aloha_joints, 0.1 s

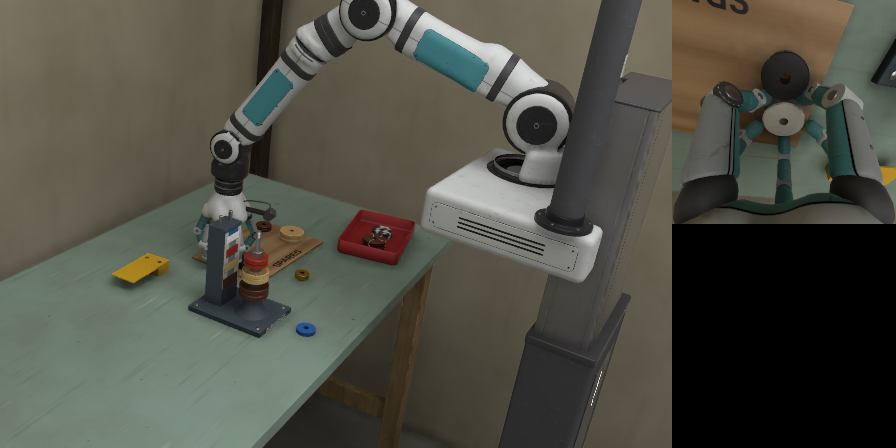R joints -12 62 84 0 34 -37, 638 126 22, 0 0 -100, 65 76 0, 58, tips 0 -37 146, 35 -11 147, 22 30 147, -22 30 147, -35 -11 147. Torso joints 788. Camera -269 1315 789, 43 -80 -41, -85 -52 12
[-0.214, 1.078, 1.467, -0.004, 0.593, -0.653, 0.37, 0.000, -0.037, 0.146, 0.035, -0.011, 0.147, 0.022, 0.030, 0.147, -0.022, 0.030, 0.147, -0.035, -0.011, 0.147, 0.788]

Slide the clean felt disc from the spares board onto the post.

[-0.214, 1.079, 1.466, -0.006, 0.594, -0.668, 0.28, 0.000, -0.029, 0.146, 0.027, -0.008, 0.147, 0.017, 0.023, 0.147, -0.017, 0.023, 0.147, -0.027, -0.008, 0.147, 0.788]
